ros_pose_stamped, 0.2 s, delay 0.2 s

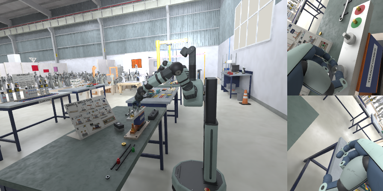R 509 -407 315, 0 0 -100, 98 -20 0, 26, tips 13 13 91, 13 66 91, 5 37 62, -8 34 55. L 482 351 167, 1 0 -100, -81 59 -1, 5, tips 15 -27 90, 15 -51 92, 5 -37 53, -9 -36 47. Base. Camera 51 1452 518, 31 -93 -19, -95 -31 -6
right_pose: {position: {x: 0.5094, y: -0.4072, z: 0.3146}, orientation: {x: 0.774, y: 0.633, z: 0.000, w: 0.002}}
right_gripper: {position: 0.0258}
right_thumb: {thumb_x: 0.0131, thumb_y: 0.0128, thumb_z: 0.0906}
right_index: {index_x: 0.0132, index_y: 0.0658, index_z: 0.0911}
right_middle: {middle_x: 0.0052, middle_y: 0.0366, middle_z: 0.0621}
right_ring: {ring_x: -0.0084, ring_y: 0.0338, ring_z: 0.0555}
left_pose: {position: {x: 0.4820, y: 0.3509, z: 0.1666}, orientation: {x: -0.455, y: 0.891, z: -0.002, w: 0.005}}
left_gripper: {position: 0.0045}
left_thumb: {thumb_x: 0.0149, thumb_y: -0.0268, thumb_z: 0.0901}
left_index: {index_x: 0.0149, index_y: -0.0508, index_z: 0.0918}
left_middle: {middle_x: 0.0054, middle_y: -0.0371, middle_z: 0.0532}
left_ring: {ring_x: -0.0087, ring_y: -0.0356, ring_z: 0.0475}
base: {forward: 0.0000, left: 0.0000, turn_left: 0.000}

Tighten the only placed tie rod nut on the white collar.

right_pose: {position: {x: 0.5093, y: -0.4078, z: 0.3144}, orientation: {x: 0.774, y: 0.633, z: 0.001, w: 0.002}}
right_gripper: {position: 0.0259}
right_thumb: {thumb_x: 0.0127, thumb_y: 0.0125, thumb_z: 0.0906}
right_index: {index_x: 0.0131, index_y: 0.0658, index_z: 0.0910}
right_middle: {middle_x: 0.0052, middle_y: 0.0370, middle_z: 0.0620}
right_ring: {ring_x: -0.0084, ring_y: 0.0338, ring_z: 0.0556}
left_pose: {position: {x: 0.4819, y: 0.3510, z: 0.1678}, orientation: {x: -0.032, y: 0.999, z: 0.000, w: 0.006}}
left_gripper: {position: 0.0000}
left_thumb: {thumb_x: 0.0156, thumb_y: -0.0361, thumb_z: 0.0852}
left_index: {index_x: 0.0170, index_y: -0.0389, index_z: 0.0852}
left_middle: {middle_x: 0.0054, middle_y: -0.0370, middle_z: 0.0531}
left_ring: {ring_x: -0.0087, ring_y: -0.0355, ring_z: 0.0475}
base: {forward: 0.0000, left: 0.0001, turn_left: 0.000}
